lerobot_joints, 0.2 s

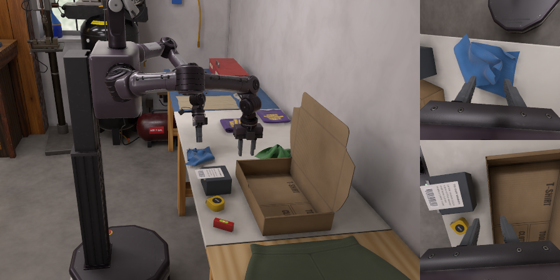R joints 110 39 -121 82 -74 17 40, 559 -271 191, 0 0 -100, 100 1 0, 40. L joints 92 50 -120 110 -40 5 -33, 422 107 70, 0 -44 -90, 0 90 -44, 53. Torso joints 767. Base. Camera 158 -1594 902, 17 89 -43, 99 -17 4
{"right_j1.pos": 109.6, "right_j2.pos": 39.3, "right_j3.pos": -120.6, "right_j4.pos": 81.5, "right_j5.pos": -74.2, "right_j6.pos": 17.3, "right_j7.pos": 40.1, "right_grip.pos": 36, "left_j1.pos": 91.6, "left_j2.pos": 49.6, "left_j3.pos": -120.5, "left_j4.pos": 110.1, "left_j5.pos": -39.7, "left_j6.pos": 5.1, "left_j7.pos": -32.5, "left_grip.pos": 48, "t1.pos": 766.9, "forward.pos": 0.0, "left.pos": 0.0, "turn_left.pos": 0.0}

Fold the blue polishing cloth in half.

{"right_j1.pos": 109.5, "right_j2.pos": 39.4, "right_j3.pos": -120.6, "right_j4.pos": 81.6, "right_j5.pos": -74.1, "right_j6.pos": 17.2, "right_j7.pos": 40.2, "right_grip.pos": 36, "left_j1.pos": 94.6, "left_j2.pos": 41.5, "left_j3.pos": -119.0, "left_j4.pos": 109.9, "left_j5.pos": -48.3, "left_j6.pos": 1.7, "left_j7.pos": -24.1, "left_grip.pos": 51, "t1.pos": 768.4, "forward.pos": 0.0, "left.pos": -0.1, "turn_left.pos": 0.0}
